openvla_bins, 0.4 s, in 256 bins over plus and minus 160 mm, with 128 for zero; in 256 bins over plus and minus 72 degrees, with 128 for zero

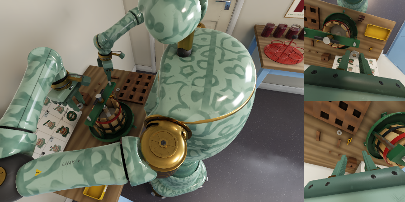R -251 -147 894, -11 65 75, 38 72 -57, 45. L -282 15 600, 6 60 80, -27 78 -56, 27. Base. Camera 1628, -6 -60 -80

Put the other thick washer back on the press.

131 142 212 133 162 155 104 128 128 128 128 128 128 37 128 128 128
